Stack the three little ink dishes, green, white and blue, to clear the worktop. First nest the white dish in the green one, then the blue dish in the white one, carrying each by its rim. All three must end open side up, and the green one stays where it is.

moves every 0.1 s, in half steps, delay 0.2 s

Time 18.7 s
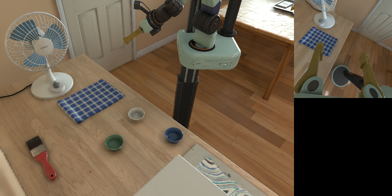C544 R488614459438567540553498585100e559546460

hold
R502510495495498494500
R503524485484496483500
R504534478476492476500
R503536476475490477500
R504538473474488480500
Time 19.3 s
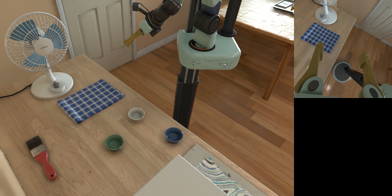C544 R489617456443574534551500586100e559546460

R505540470472486481460
R504542469471484484460
R503546467471484488460
R502548465474482493467
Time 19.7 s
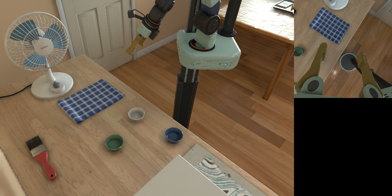C544 R490626451453587513543510590073e557546461

R505550466476482497500
R503552467483482502500
R502554465491478505500
R505562457496474509500
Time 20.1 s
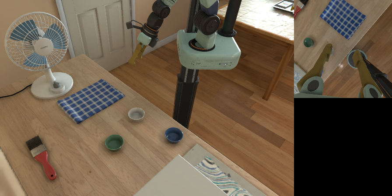C544 R490636443456590491533525591058e551547460

R505574453500470513500
R505582453504470516500
R504582451503470519500
R502582452501470520500
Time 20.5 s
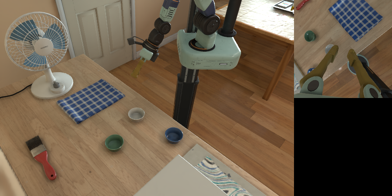C544 R490651435452586481513528595028e540552455

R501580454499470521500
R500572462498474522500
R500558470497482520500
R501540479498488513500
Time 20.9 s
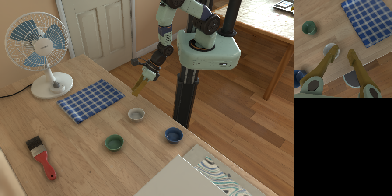C544 R490668426444578472489527596028e524568444

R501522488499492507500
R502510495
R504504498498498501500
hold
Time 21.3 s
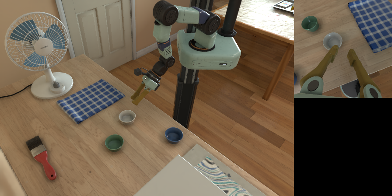C544 R489675422440573467479526594028e519581439

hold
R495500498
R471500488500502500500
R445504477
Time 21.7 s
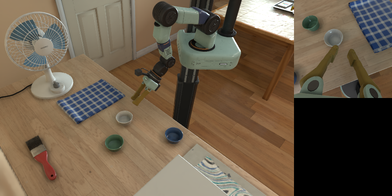C544 R489675422440572466479526594028e519582439

R438520467
R445536468498500501500
R467536476498498501500
R488530486
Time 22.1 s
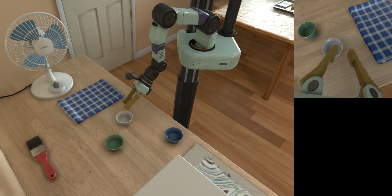C544 R478679417439572466479527594028e518584439

R499520494
R502510499
R502504499
hold
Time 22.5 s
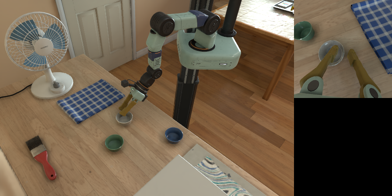C544 R475684414439572465478527594028e517591438

hold
R500500500500500500472
hold
hold
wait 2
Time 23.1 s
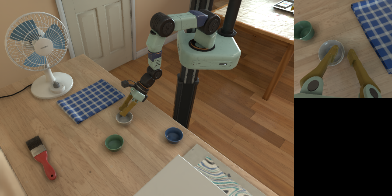C544 R476685414439572465478527594028e517592437

hold
hold
hold
R498476496500498500500
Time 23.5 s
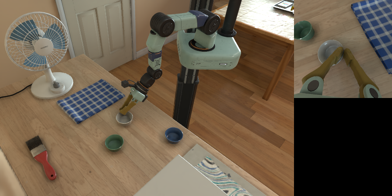C544 R476685414439572465478527594002e517592437

R496452488
R491442462500492500500
R484446434501486502500
R478462410501484502500
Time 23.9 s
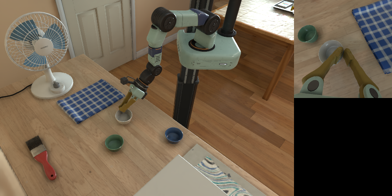C544 R475678412440572465477527594002e518587438

R475482400498482501500
R476496402498482501500
R479502412498484501500
R485508433498490501500
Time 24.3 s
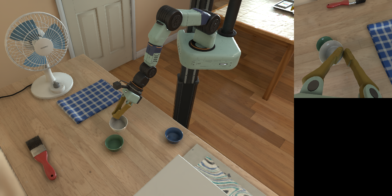C544 R470672393444572458466526590002e522584433

R490514455498494501500
R495510478498496501500
hold
hold
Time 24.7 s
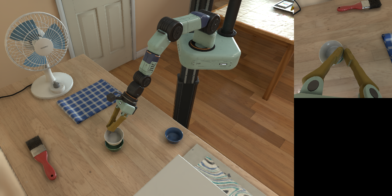C544 R467674380447572455460526588002e523592429

hold
R502516504489510497500
R504532507478518493500
R504534507482514496500
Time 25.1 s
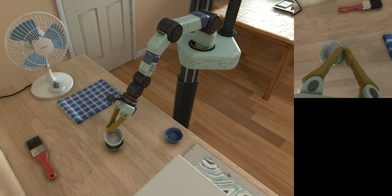C544 R467674380447571454460527588002e523593428

R502526504492506497500
R500518500
R500510500500502500522
hold
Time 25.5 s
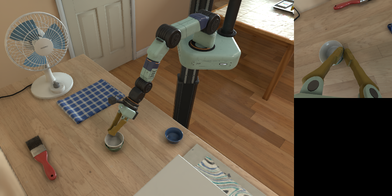C544 R468681381445568451469537587002e522598429

R502502499
hold
R500502500
hold
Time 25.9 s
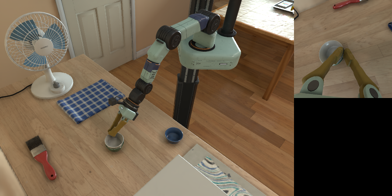C544 R468681381444568452469537588004e522600428

hold
hold
R505472513
R513446525
R543446530504496500500
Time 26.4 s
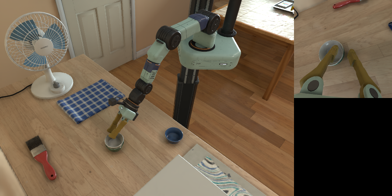C544 R468682381444568452469537588028e522600428

R575460526507490501500
R596476520507484501500
R604490513505480502500
R605496511504476500500
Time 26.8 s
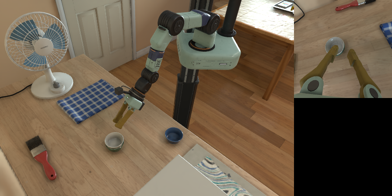C544 R476671386446569451466535587028e525585429

R604498509506474499500
R605500511507474501500
R605502511505472502500
R601510508504470500500
